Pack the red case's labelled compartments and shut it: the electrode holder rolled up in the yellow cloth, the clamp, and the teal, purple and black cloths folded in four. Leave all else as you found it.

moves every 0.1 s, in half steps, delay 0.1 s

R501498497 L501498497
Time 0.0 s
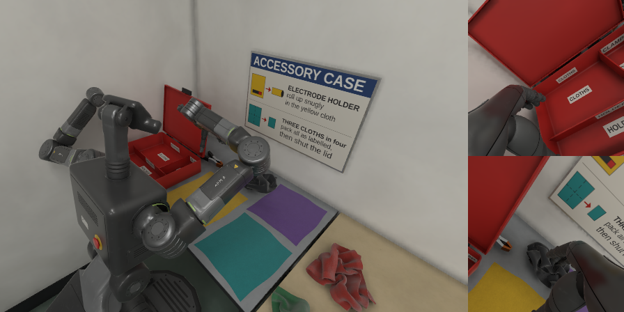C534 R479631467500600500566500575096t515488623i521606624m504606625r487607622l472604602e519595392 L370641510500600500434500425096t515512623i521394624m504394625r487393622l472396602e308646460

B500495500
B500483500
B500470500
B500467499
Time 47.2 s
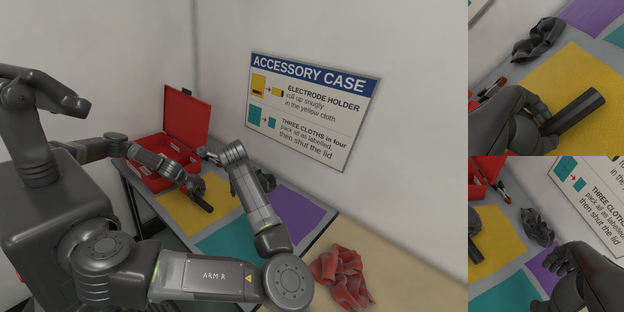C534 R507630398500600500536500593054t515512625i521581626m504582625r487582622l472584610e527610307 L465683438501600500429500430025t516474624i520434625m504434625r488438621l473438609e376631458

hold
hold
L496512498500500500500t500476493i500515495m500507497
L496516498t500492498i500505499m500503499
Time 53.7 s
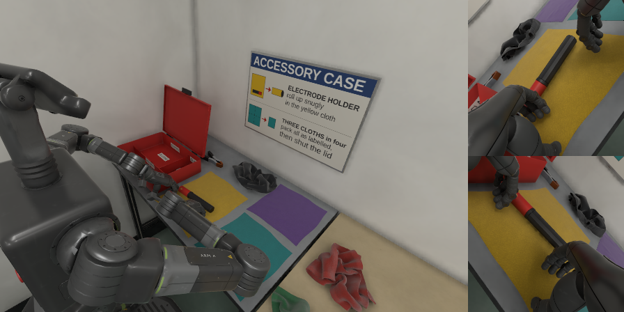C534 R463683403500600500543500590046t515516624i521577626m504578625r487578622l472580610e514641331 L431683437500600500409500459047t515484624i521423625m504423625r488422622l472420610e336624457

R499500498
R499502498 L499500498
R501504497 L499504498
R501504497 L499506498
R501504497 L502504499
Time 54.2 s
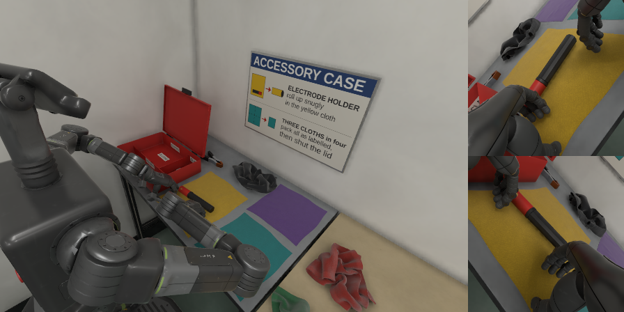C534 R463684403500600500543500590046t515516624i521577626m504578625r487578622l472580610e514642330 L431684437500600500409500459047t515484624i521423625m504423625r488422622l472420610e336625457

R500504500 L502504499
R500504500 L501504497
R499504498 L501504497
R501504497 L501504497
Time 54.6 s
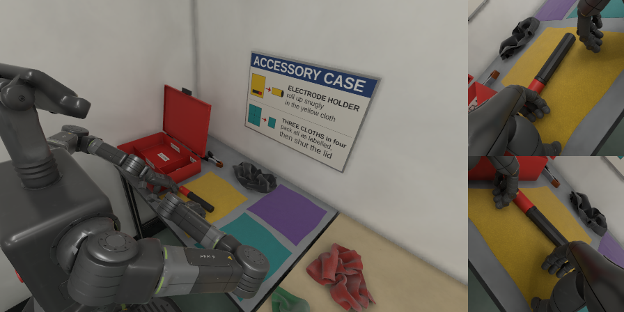C534 R462685403500600500543500590046t515516624i521577626m504578625r487578622l472580610e514642330 L431685437500600500409500459047t515484624i521423625m504423625r488422622l472420610e336625457

R501504497 L500504500
R502504499 L500504500
hold
hold
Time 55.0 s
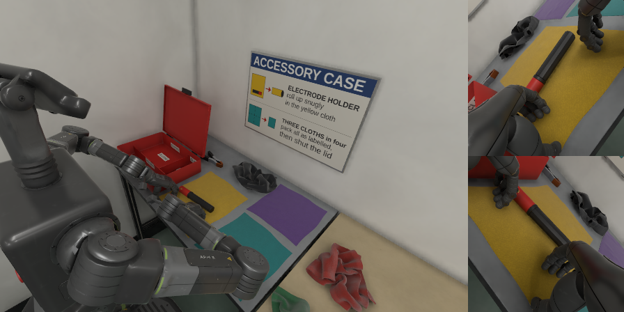C534 R463687403500600500543500590046t515516624i521577626m504578625r487578622l472580610e514643330 L431687437500600500409500459047t515484624i521423625m504423625r488422622l472420610e336626456

hold
R499500498 L501498497
R499502498 L501500497
R501504497 L501504497
R501506497 L499506498
R501506497
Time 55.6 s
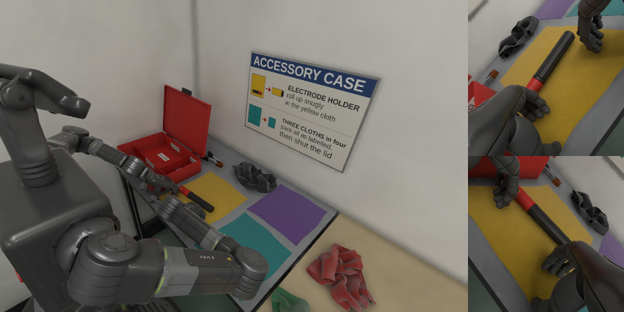C534 R462687403500600500543500590046t515516624i521577626m504578625r487578622l472580610e513643330 L431687437500600500409500459047t515485624i521423625m504423625r488422622l472420610e336626456

R501508497 Lt500499500
hold
R501506497 L499504498
Li501500501m500499501
R501504497
R502504499t500503500i500498500m500499500r500495500l500496500 L502504499t500499500r500504500l500504500
R503504501t501511499i500493499m500497500r500494500l500493500 Lt500489499i500505499m500503499r500506500l500506500
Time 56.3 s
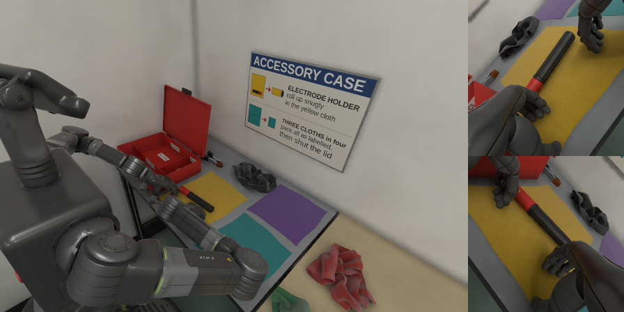C534 R462687403500600500543500590046t515516624i521577626m504578625r487578622l472580610e513643330 L431687437500600500409501458046t515484624i521423626m504423625r488422622l472420610e336626456

R504504502t502523496i499487498m500494499 L504504500t501476496i500512498m500506499r500506500l500506500
R505504504t503536489i499481496m500490498r500496500l500496500 L505504501t503465490i499519496m500510498
R505504504t503533487i499482495m500488497r500495500l500496500 L505504501t504468487i499521495m500512497r500504500l500504500
R502504503t502516494i500489497m500489498r500493500l500493500 L504504500t502483493m500510498r500507500l500507500
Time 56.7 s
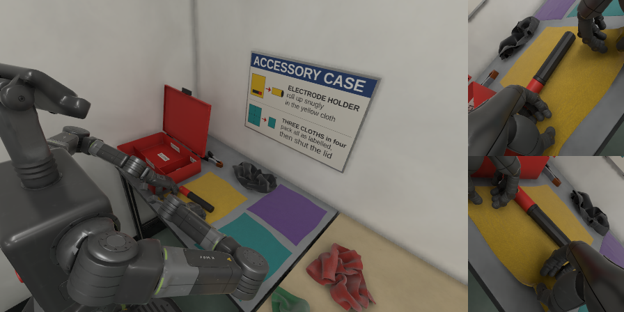C534 R463688404500600500543500590000t517549616i520559622m504569623r487570622l472572610e513643330 L432687437500600500409500459000t518451616i520440622m504432623r488429622l472427610e337626457

R501502502t500500502i500496500r500492500l500492500 L504502500t497523508i501491503m500500502r500502500l500502500
R501500502t498475509i501509503m500503503r500501500l500501500 Lm500496503
R501502502t498481508i501508503m500505503r500501500l500501500 L503502501t498517507i501492503r500502500l500501500
R502504503t498483505i501509503m500503502 L505504501t500506502m500499502r500502500l500502500
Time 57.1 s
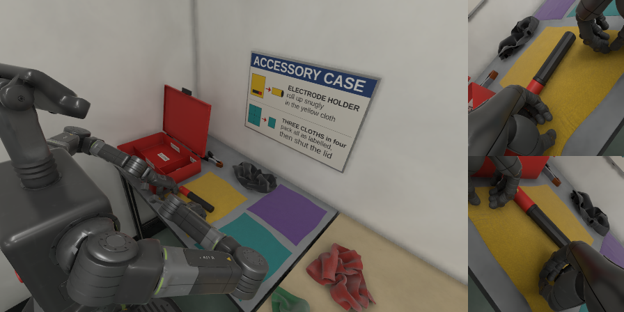C534 R463688405500600501543499590012t516536622i521561624m504565624r487567622l472569610e513643330 L433687437500600500409500459018t515469623i521437624m504434624r488432622l472430610e338626457

R505506504498500501500t499494502i500505502m500503501r500496500l501496500 L507506503i500497501r500504500l500504500
R505506504t500502500i500500501m500500501r500494500l501494500 L507506503t501492498i500501500m500501500r500504500l501505500
R505506504t501512497i500496499m500497500 L507504503t502479494i500508498m500503499r500504500
R506504506t503524490i500490496m500494498 L507504503t504467486i499515495m500506497
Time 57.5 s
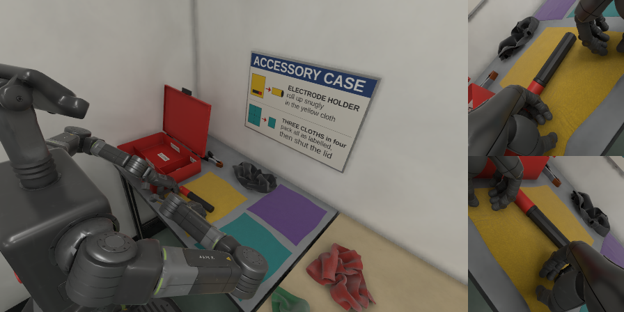C534 R463687405500600500543500590013t515535623i521561624m504565624r487563622l473564610e513643331 L434687438500600500409500459016t515467623i521437624m504436624r488437622l472435610e338627457

R506504506t504530485i499485494m500492497r500498500l500498500 L507502503t504470485i499516494m500508497r500502500
R505502504t503522488i499487495m500493498r500498500 L505500501t503481490i499513495m500507498r500502500l500502500
R502502503t503517491 L505500501t499517507i501495502m500496503r500503500l500503500
R503502505t504516491i500486494m500496499r500498500l500498500 L507500503t500515508i501498503m500499504r500504500l500504500
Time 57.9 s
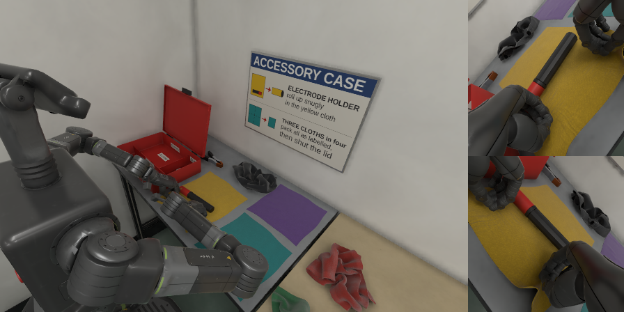C534 R464688407500600500543500590000t515552617i520557623m504557622r487560622l473562610e513643331 L435687438500600500409500459000t515448617i520442623m504443622r488440622l473437610e339627457

R505502504t504517491i500485494m500496499r500497500l500497500 L507500503t500510506r500506500l500506500
R506504506m500496499 L507502503t500501502i500500502m500502501r500506500l500506500
Rt504517490i499484494m501495498r500498500l500498500 L505504501t500497501i500502501m500504501r500506500l500506500
Rt505518489m501495498r500498500l500498500 Lt500495500i500503500r500506500l500506500
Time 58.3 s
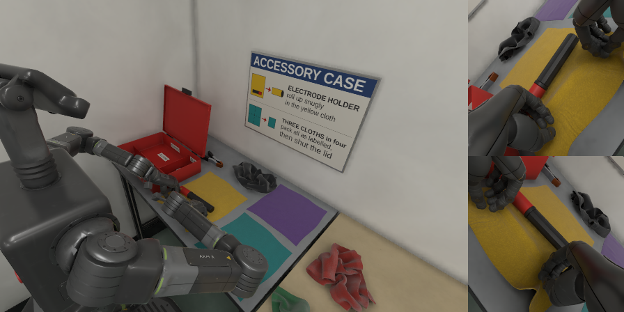C534 R465688407500600500543500590000t514553617i522556623m504556623r487557622l473559610e513643331 L436687439500600500409500459003t515461625i521444625m504443625r488446622l473444610e340627457

Lt500493499i500504500m500505500r500506500l500506499
Ri497485494m500495498r500498500 L501504502t501492499i500505500m500506500
Rl500499500 Li500504500
Rm500494498 Lt500494499i500505499m500506499l500501500
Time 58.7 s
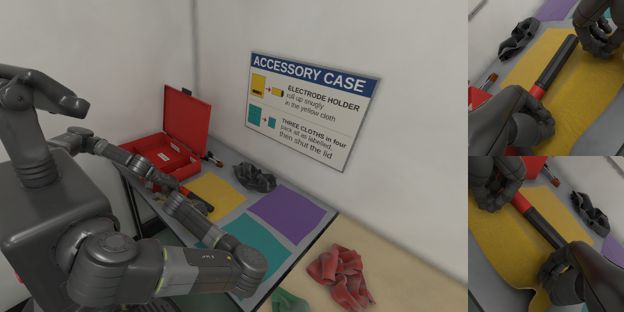C534 R465688408500600500543500590000t515553617i522554623m504555623r487555622l473557610e513643331 L436687439500600500409500459000t515458625i521448626m504449626r488453622l472451609e341627457

Rt505519489 Lt501489496i499506498m500503498
R502504499i498485493 Lt503474489i498514494m500506496
Rl500499500 Lt505462479i498520490m501509494
Ri498484493r500499500 Lt506461478i498522489
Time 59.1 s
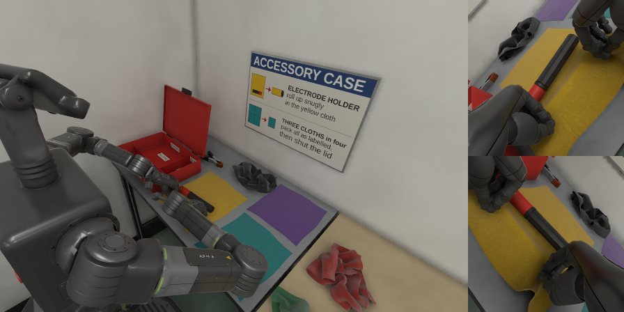C534 R465688408500600500543500590000t514553618i522555624m504555623r487554622l472556610e513643331 L436687439500600500409500459000t514455625i520449626m504451625r488453622l472451609e341627457

Li499522489
Rt505520488m501494497
hold
hold
Ri499483493
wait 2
Rm500493497r500499500l500499500
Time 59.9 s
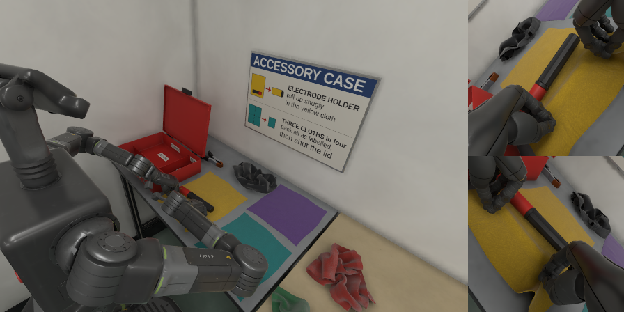C534 R464688408500600500543500590000t513553618i520555624m503555623r487553622l472555610e513643331 L436687439500600500409500458000t515453624i522449626m506451625r488453622l472451609e340627457

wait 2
R503504498i500482492 L500500496502500499500
R503500498 L500494496501500495500
R503498498 L498490497501500495500t504469483i497518491m499508495r500498500l500498500
R503496498t507521487 L496490498t502485492i498508496m498503497r500496500l499496501
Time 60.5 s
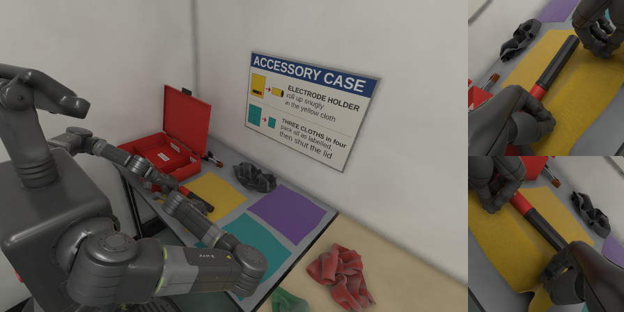C534 R465687408500600500543500590000t513553618i518556625m503555623r487553622l472555610e513643332 L436686439503600501409503458000t515452624i522448626m506451625r488453622l472451609e339627457

R502494499 L492492495502500499500t500504500i499499499m498495500r500493499l500494500
R502490499 L487494494t500514501i498494499m499492501r499488501l500489500
R499490498 L484496493t500510501i500497500m499494501r500494500l501495500
R499490498 L484498493t500509501i500495500m500494501r500495500l501495500
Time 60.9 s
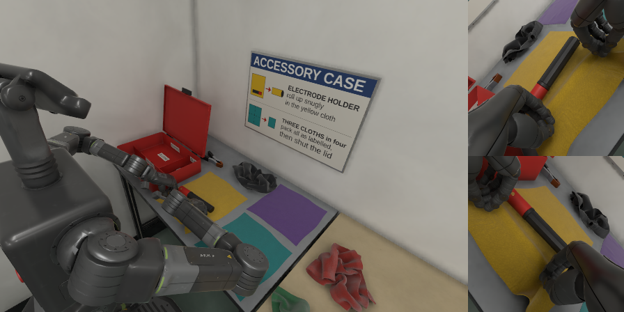C534 R465686408500600500543500590000t513553618i518556625m503555623r487553622l472555610e513642332 L433685438503600502409504458003t515462624i521443625m504444625r487442622l472441609e336626456

R499492498t502489506i503499501m501501502r500497500l500496500 L489500493t500504500r500498499l500497500
R502494499t502491506i503496500m501499502r500494500l500494500 L494502494t500508500i500493500m500492500r500492500l500493500
Ri502495500m501498501r500499500l500499499 L498500497t500512500i500488500m500488500r500490500l500491500
Ri500494499m500495500 Lt500516500i500484500m500486500r500485500l499485500
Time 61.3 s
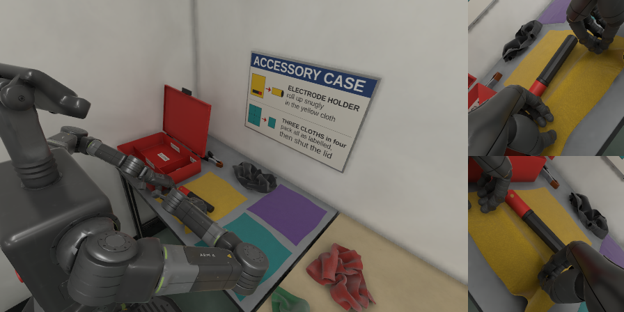C534 R465685408500600500543500590000t514547623i521556626m504555625r487549622l472550610e513642332 L432686437503600502409504458015t515468624i521438626m504438625r487437622l472436609e335626456

Rt501502499m500499499 Lt500516500i500484500m500485500l500485500
Rt502511496i499492497m500497499r500498500l500498500 Lm500489500r500488500l500487500
Rt504525488i499485493m501494496
Rt506536479i498478489m501490495
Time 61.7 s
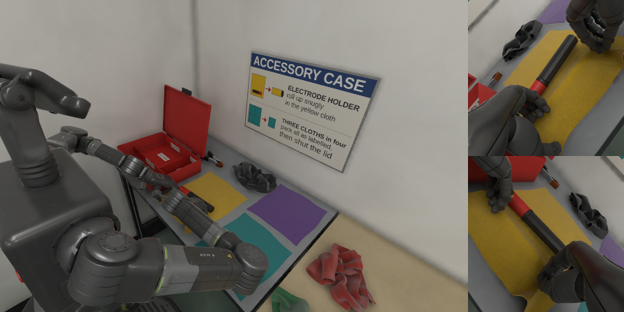C534 R465685408500600500543500590000t514547623i522553626m504553625r487549622l472550609e513642332 L432685437503600502409504458050t515486624i522420626m504420626r487421622l472418609e335626456

hold
Rt506531481i496480490r500503500l500503500
Rt505522487i498484493m500492496
Rt503514492i499489496m499495498
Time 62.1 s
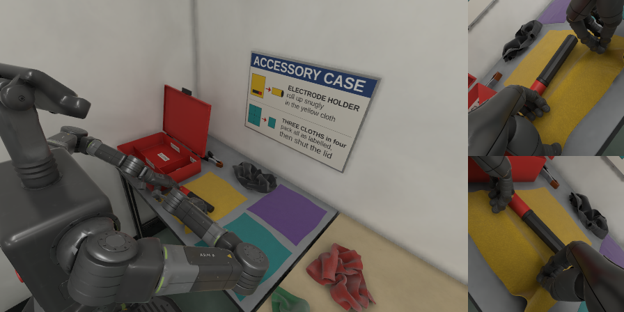C534 R465685408500600500543500590000t514552621i524550625m504553625r487550622l472552609e513642332 L432685437503600502409504458051t515486624i522420626m504420626r487419622l472418609e335626456

Rt501505497i498496499m499497499
Rt499493502i497504502m499500500
Rt499490503i499506502m500503501r500503500l500503501 Lt500505500i499496500m500496500r500496500l500496500
R499494498t499475504i501517503m499515502r499513501l498514503 Lt500509500i499492500m500491500r500491500l501493500
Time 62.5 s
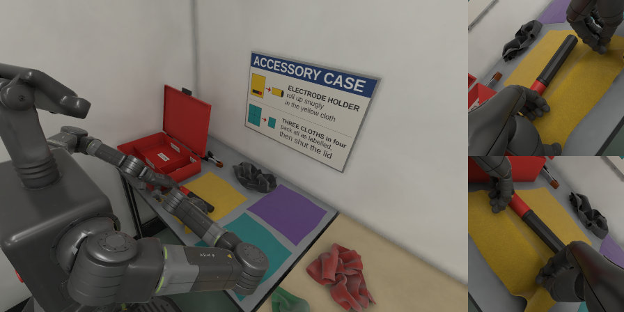C534 R465685408500600500543500590000t513553620i523550625m503553625r487552622l472553609e513642332 L432685437503600502409504458053t515487625i521419626m504419626r487418622l472417609e335626456

R499492498t499459504i502534503m500530502r500530501l498527502 Lr500492500
R499490498t499455503i501537502m500528501r500532500l500529500
R499488498t500472499i500522499m501515499 Ll500498499
R499488498502500499500t501487499i498509498m501509498l502511498
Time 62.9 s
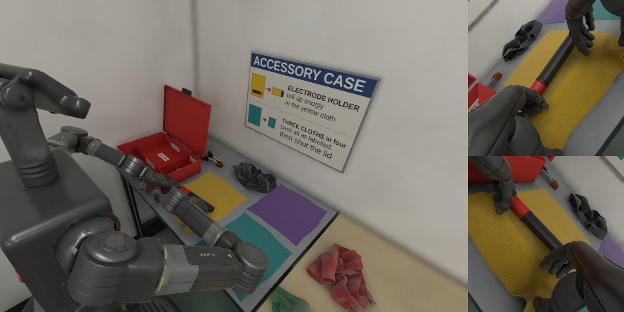C534 R465684408500600500543500590059t512510623i524586628m503582627r487585623l471585611e514641332 L432685437503600502409504458068t515495625i521412626m504411626r487411622l473411609e335626456

R499488498r500503499l502505498 L499498498
R499488498
R499486498t501500501 L500496500
R499486498i499500499 L500496500
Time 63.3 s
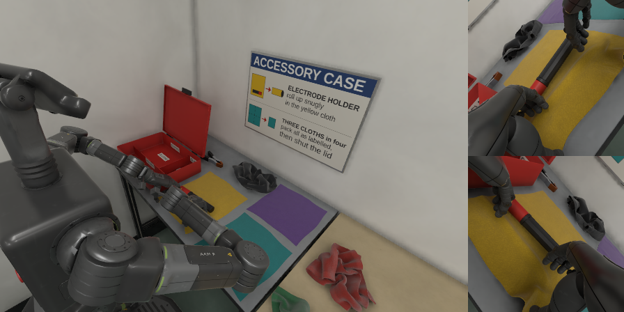C534 R464682408500600500543500590067t513505623i523588627m503587625r487587622l473586610e514641333 L431685437503600502409504458069t515495624i521412626m504411626r487411622l473409608e335626456

R499486498502500499500
R498486497t501501500i499499499m501500500 L499498498
R498488497
R498490497 L499498498
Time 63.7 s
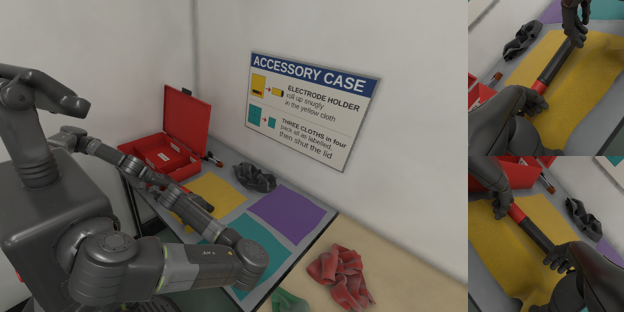C534 R464679408501600501543499590066t514506624i521587625m504588625r487588622l473586610e514640334 L431685438503600502409504458069t515495624i521412626m504411626r487411622l473409608e335626456

R495492496
R491494494
R490496492 L500496500
R490498492
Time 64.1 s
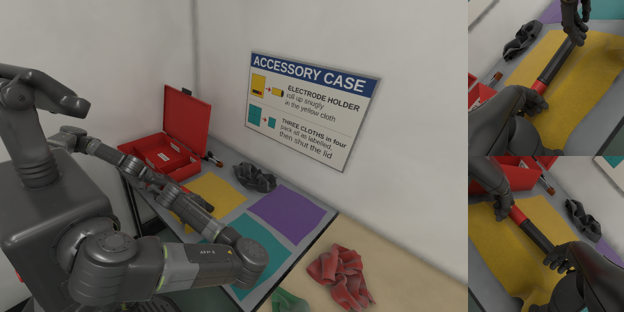C534 R463678407501600501543499590066t515506624i521587625m504588625r487588622l473586610e514640334 L431685438503600502409504458069t515495624i521412626m504411626r487411622l473409608e334626456

R490498492
R489500493 L499498498499500503500
R490500495
R491500494 L500498500500500500500
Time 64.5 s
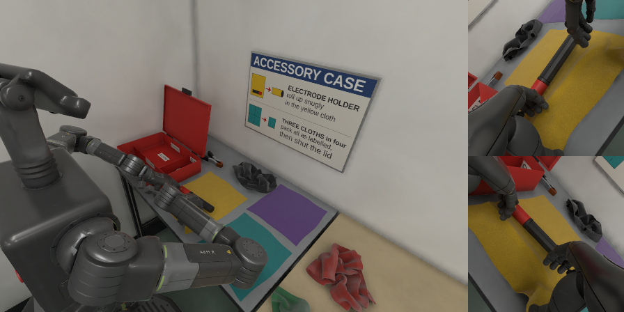C534 R460678406501600501543499590066t515506624i521587625m504588625r487588622l473586610e513641335 L431685438502600501409503458069t515495624i521412626m504411626r487411622l473409608e334625456

R494500494
R495500496
hold
R498498497
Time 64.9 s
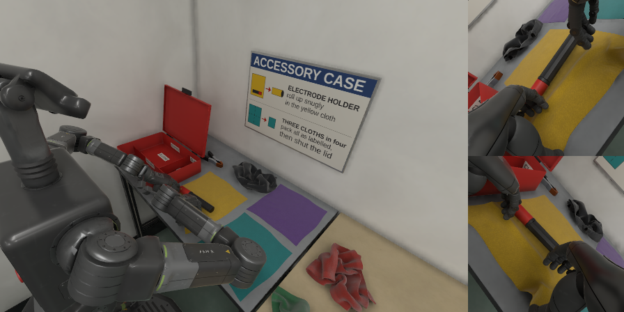C534 R459678405501600501543499590066t515506624i521587625m504588625r487588622l473586610e512641336 L431685438503600501409503458069t515495624i521412626m504411626r487411622l473409608e334625456

hold
hold
hold
R502506499 L501498497
R502512499
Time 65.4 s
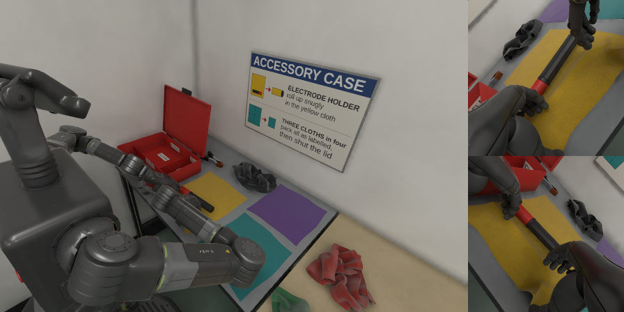C534 R459678405501600501543499590066t515506624i521587625m504588625r487588622l473586610e512641336 L431685438503600501409503458069t515495624i521412626m504411626r487411622l473409608e334625456

R502520499 L501500497
R501522497e500504493 L501502497
R501524497 L501504497
R501522497
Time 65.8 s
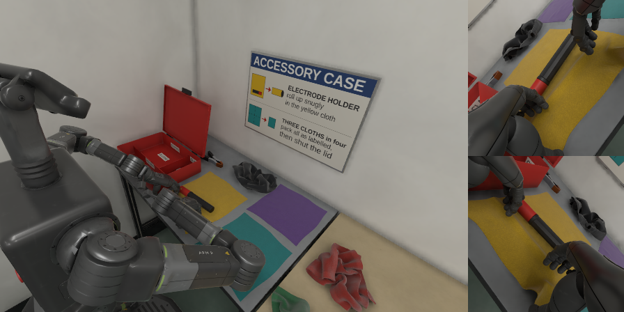C534 R459683405501600501543499590066t515506624i521587625m504588625r487588622l473586610e512643335 L431685438503600501409503458069t515495624i521412626m504411626r487411622l473409608e334625456

R499518498 L502502499
R502512499
L501500497
hold
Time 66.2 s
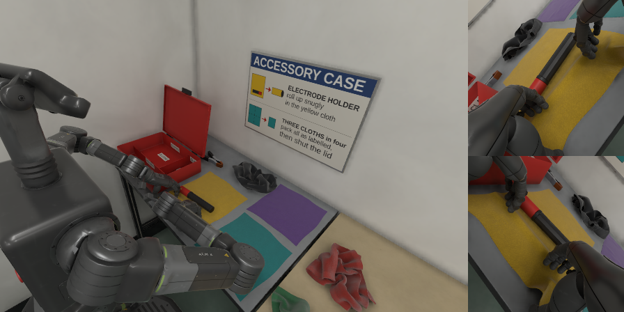C534 R459686405501600501543499590066t515506624i521587625m504588625r487588622l473586610e511644334 L431686438503600501409503458069t515495624i521412626m504411626r487411622l473409608e334626456

R499498498
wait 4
R502502499 L500502500
R502506499 L500506500
R501508497 L499508498
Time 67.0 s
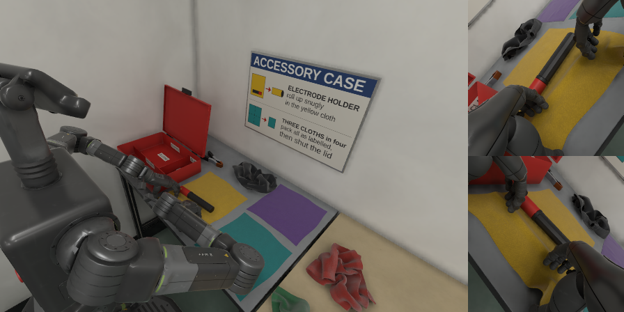C534 R459687405501600501543499590066t515506624i521587625m504588625r487588622l473586610e511645333 L431687438503600501409503458069t515495624i521412626m504411626r487411622l473409608e334626456

R499508498 L501508497
R499510498 Lt501500500
R501512497t501500501
R501510497
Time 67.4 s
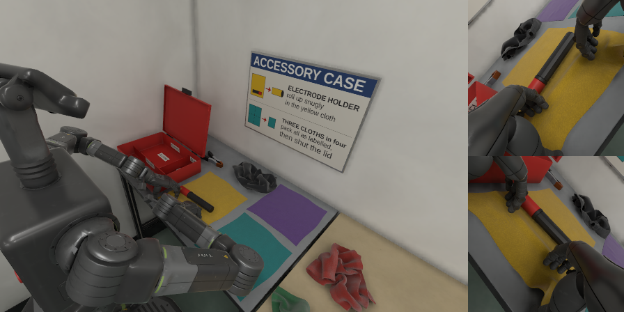C534 R459687405501600502543498590066t514506624i521587625m504588625r487588622l473586610e511645333 L431687438502600501409503459069t513495624i521412626m504411626r487411622l473409608e335626456

R501508497 Lt502500500
hold
Lt503499501m500501500
R501506497
hold
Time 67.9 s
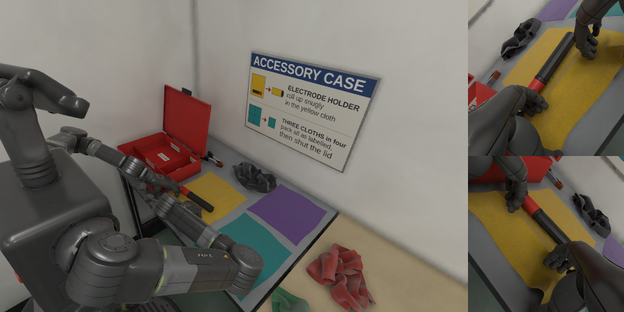C534 R459687405500600501543499590066t514506625i521587625m504588625r487588622l473586610e511645333 L431687438502600501409503459069t514495625i521412626m504411626r487411622l473409608e335626456

L499506498
R501508497t502500500 Lt503500500r500502500l500501501
Lt502496500i500502500m500502500r500506500l500506501
Lt501491500i500504500m500503500
Li500505500r500504500
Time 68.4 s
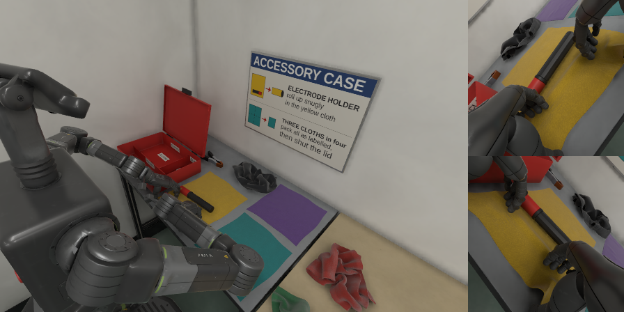C534 R459687405501600501543499590066t515506625i521587625m504587625r487588622l473586610e511645333 L431687438502600501409502459068t514495624i521413626m504412626r487414622l473413609e335626456

L500506500t501492500m500503500r500503500l500502500
Lt502494500i500501500r500503500l500502500
Rt502500500 Lt502495500m500503500r500503500l500502500
Rm500499501 Lt501497500r500503500l500502500
Ll500502500
hold
L500506500501500502500t501498500
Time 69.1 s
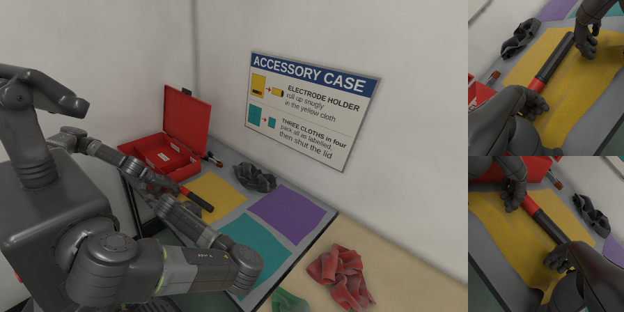C534 R459687405501600501543498590066t515506624i521587625m504587625r487588622l473586610e511645333 L431687438502600501409503459062t514493624i521417626m504414626r488420622l473418609e335626456

R501508497498500501500 L500506500499500503500
hold
L500508500498498504500m500502500r500501500
Rt502501500 Ll500501500
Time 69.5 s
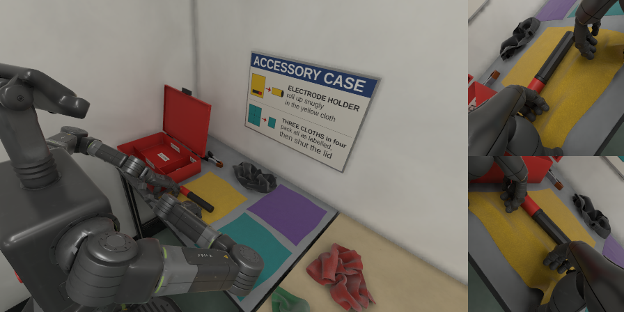C534 R459687405501600501543499590066t515506624i521587625m504587625r487588622l473586610e511645333 L431687438502600501409502459062t514492624i520417626m504415625r488421622l473419609e335626456

R501508497497500502500m499500500 Lm500502500
Lt500499500i501500500m500502500r500501500l500501500
hold
L497508499499500503500
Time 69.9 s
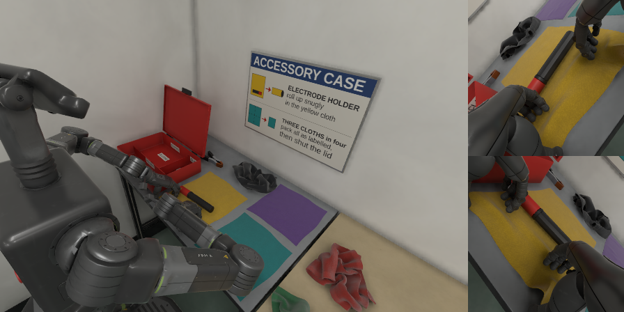C534 R459687405500600501542499591066t516506624i521587625m504587625r487588622l473586610e511645333 L431687438501600501409501458060t515491624i521417625m504415625r488422622l473420609e336626456

R501508497m500500501
hold
Rt500501500i500501500 Ll500501500
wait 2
Rt500503500i500499500r500497500l499501499 Lt500499500
Rt500502500m501499500r500499500l499504499 Lt500500501i500499500m500501500r500498500l500497500
Rt499502500l499504499 Lt500502500i500497500m500499500r500493500l500492500
Rt499502500i500499500m501498500 Li500496500m500498500r500490500l500491500
Rm501498501 Lt500503499i500495500m500498500l501495500
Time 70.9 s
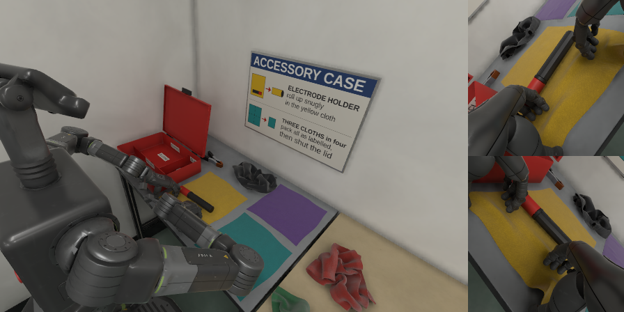C534 R459687405500600501543499590066t516506624i521587625m504587625r487586622l473589609e511645333 L431687438501600501409501459060t515491625i521417625m504415625r488418622l472415609e336626456

Rt499503500i500498500m500497501 Lt500503500m500497501l500499500
Lt500503500i501494500l500499500
Lt500501500
Rm500499500r500498500l500498500 Lt500498500i501496500m500499501r500501500l500500499
Rt500506500i500497500m500498500r500494500l500493500 Ll500501500
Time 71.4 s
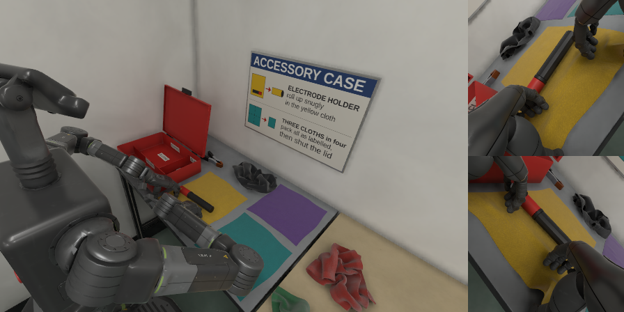C534 R459687405501600501543499590064t515507624i521586625m504587625r487586622l472590609e511645333 L431687438501600501409501459066t515494624i521413625m504413625r488412622l472410609e335626456

Rt500511500i500495500m500497500 Li500499500r500503500l500502500
Rt501518499i500491500m500495500 L501508502t500491500i500504500m500502500r500506500l500505500
R502508499t501517499i500491500m500494500r500498500l500499500 L503508501t501483499i500509500m500504500
R503508501t501519497i500489499m500492499r500497500l500497500 L504508502t502473497i499514499m500507499r500504500
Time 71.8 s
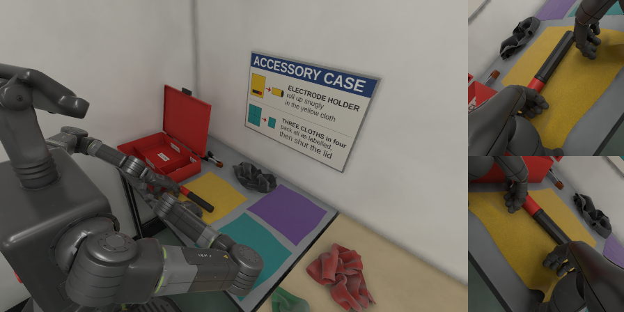C534 R459687405500600501543499591052t515517624i521582625m504585625r487581622l472582609e511645333 L431687438501600501409501459063t515492624i521414625m504414625r488417622l473415609e336626456

R503508501t500492501i500499500m500498501r500501500l500501500 Lt502471495i499517499m500510499r500504500l500503500
R502508499t499487501m500499501 L501508502t501482496m500510499r500507500l500506500
R502508499t499488502i500500501m500499501r500501500l500501500 L500508500t500495499m500506500r500507500l500507500
Rt499491501 Lt499507502i500506499m500501500r500503500l500503500
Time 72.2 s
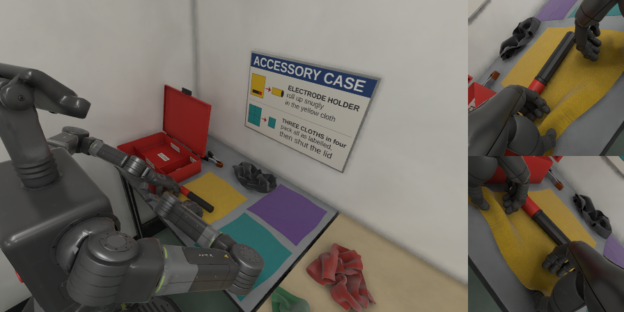C534 R459687406500600501543499591044t516521624i521580625m504580625r487581622l472583609e511645333 L433687438501600501409502459025t517464620i521423625m504424624r488422622l473420609e336627456

R503508501t499495501i499499501m500498501r500498500l500498500 L497508499t499515504i500501500m500498501r500499500l500499500
Rt499495500i499499500 L498508501t499520503i500497500m500495501r500495500l500495500
R503510501t500499500i500499500r500497500l500497500 L500508500t499514502i500499501m500498501r500498500l500498500
Rt500506499i500497499m501499499r500493500l500493500 Lt499513502m500498501r500499500l500499500
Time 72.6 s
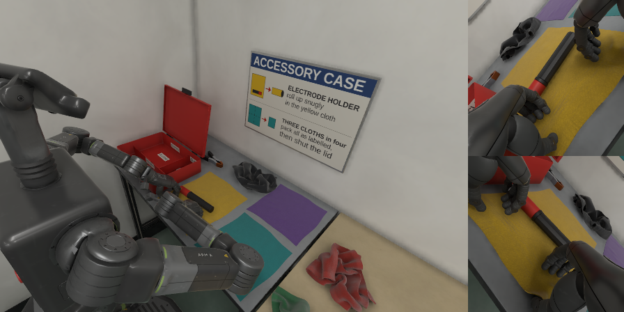C534 R459687407500600501543499590047t515515625i521577626m504578625r487579622l472581609e511645334 L433687438501600501409502459035t516474623i521424625m504424625r488423622l473421609e337627456

R504508500t501512498i500495499m501498499 L501508502i500500501m500500501r500501500l500502500
Rt501518497i500492499m500497499 Lt500509502m500501501r500501500
R503508501t502523495i500488498m500495499r500498500l500498500 L501510502t500505501i500501500m500502500r500502500l500502500
R503508501t501517496i499488498m500494499r500497500l500497500 L501510502r500502500
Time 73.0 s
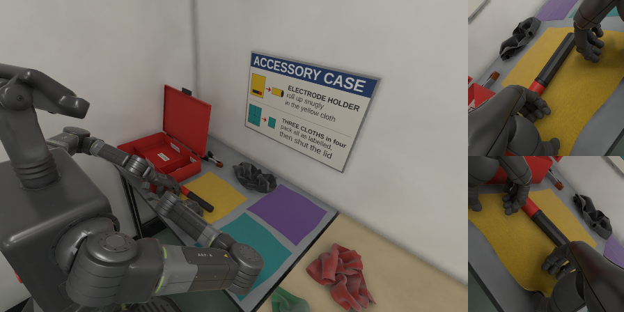C534 R460687407500600501543499591035t516525623i521575625m504575624r487573622l472575609e511645334 L433687439501600501409501459040t515480624i521425626m504424625r488423622l472421609e337627457

Rt501508499m500495500r500496500l500496500 L501508502t500502500i500501500r500503500l500503500
R501508497t500498501i500493499r500495500l500495500 Lt500495499i500503500m500501500r500506500l500507500
R503508498t499494503i500495500r500496500 L501508502t501488498i500506499m500503499
Rt499492503i500497501m500500501r500499500l500499500 Lt502479495i500510498m500505499
